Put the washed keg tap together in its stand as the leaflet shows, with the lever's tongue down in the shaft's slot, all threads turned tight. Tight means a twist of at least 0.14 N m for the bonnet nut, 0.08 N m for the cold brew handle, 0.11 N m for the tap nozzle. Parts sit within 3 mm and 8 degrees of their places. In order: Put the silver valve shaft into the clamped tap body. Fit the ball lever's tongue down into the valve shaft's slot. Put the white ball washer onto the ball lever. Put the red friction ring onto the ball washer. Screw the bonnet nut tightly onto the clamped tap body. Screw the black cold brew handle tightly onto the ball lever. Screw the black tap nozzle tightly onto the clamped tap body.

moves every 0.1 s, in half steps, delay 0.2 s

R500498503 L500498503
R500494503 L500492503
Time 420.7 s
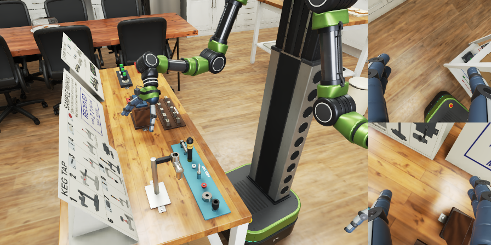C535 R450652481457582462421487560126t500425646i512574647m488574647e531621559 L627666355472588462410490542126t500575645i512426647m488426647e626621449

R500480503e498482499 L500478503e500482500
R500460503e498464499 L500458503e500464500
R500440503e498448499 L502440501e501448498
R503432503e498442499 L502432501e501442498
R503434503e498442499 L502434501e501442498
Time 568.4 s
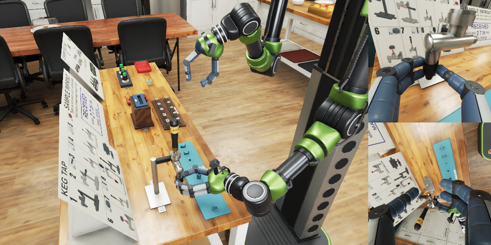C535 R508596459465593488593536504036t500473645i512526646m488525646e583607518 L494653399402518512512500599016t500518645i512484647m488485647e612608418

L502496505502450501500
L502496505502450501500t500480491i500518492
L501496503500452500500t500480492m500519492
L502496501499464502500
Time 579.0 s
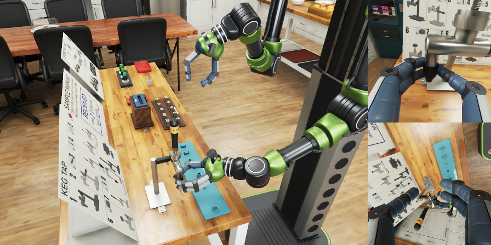C535 R508596459465593488593536504036t500473645i512526646m488525646e583607518 L493652399405517474473500596015t500519644i512487647m488486647e624608425

Lt500492497i500509496m500510496
Lt500501500i500499500m500500501
Lt500502500i500498500m500498500
Lt500502500i500497500m500497500
Lt500503500i500497500m500496499
Lt500505500i500492499m500492499
Lt500505501
Lt500502501i500495500m500496500
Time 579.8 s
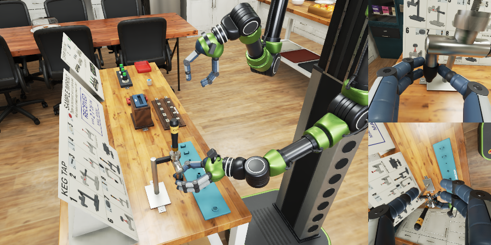C535 R508596459465593488593536504036t500473645i512526646m488525646e583607518 L493652399405517473473500596024t500523644i512482647m488482647e624608425

Lt500499501
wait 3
L508498502t500501500i500499500m500499500
L534498505499500502500t500503500i500497500m500496500
L565498506499504502500
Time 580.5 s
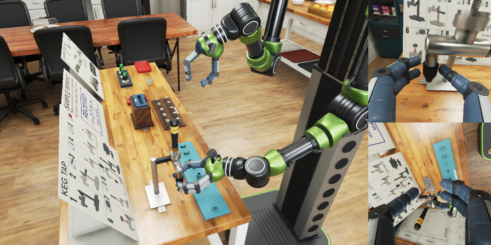C535 R508596459465593488593536504036t500473645i512526646m488525646e583607518 L493652399405517473473500596029t500524645i512477647m488478647e625608425

L589492495499510502500
L597484475499516502500m500499500
L598472444500522500500
L592468422500524500500
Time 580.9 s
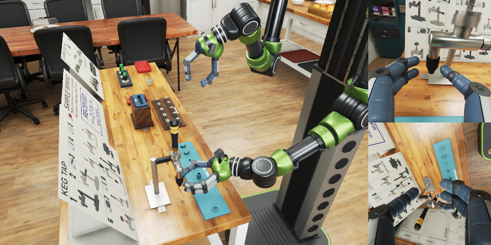C535 R508596459465593488593536504036t500473645i512526646m488525646e583607518 L502652399404517476476500597035t500527645i512474647m488474647e632607429

L568474432500518500500
hold
L518494483
L507496495500502500500
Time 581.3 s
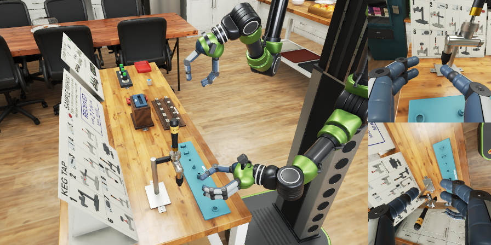C535 R508596459465593488593536504036t500473645i512526646m488525646e583607518 L514648389402516487487500599036t500527645i512474647m488474647e631607433

hold
hold
hold
hold
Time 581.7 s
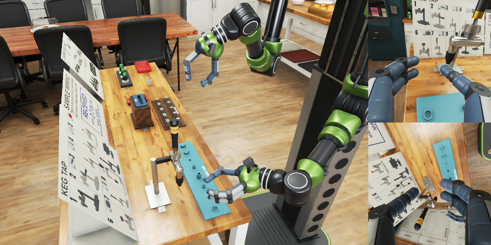C535 R508596459465593488593536504036t500473645i512526646m488525646e583607518 L516647388402516488488500599036t500527645i512474647m488474647e630607433

hold
hold
hold
hold
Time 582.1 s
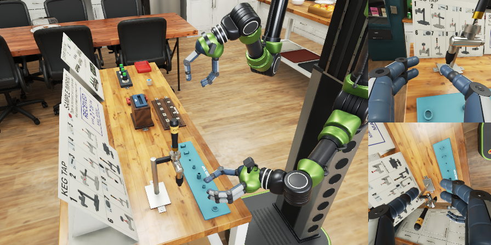C535 R508596459465593488593536504036t500473645i512526646m488525646e583607518 L516647387402517488488500599036t500527645i512474647m488474647e630607433

hold
hold
hold
hold
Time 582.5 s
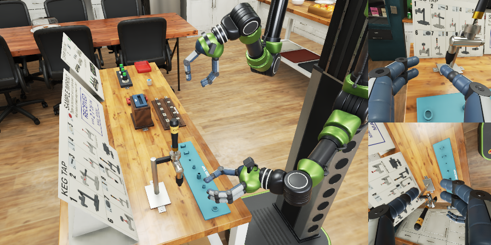C535 R508596459465593488593536504036t500473645i512526646m488525646e583607518 L516647387402517488488500599036t500527645i512474647m488474647e630607433

done
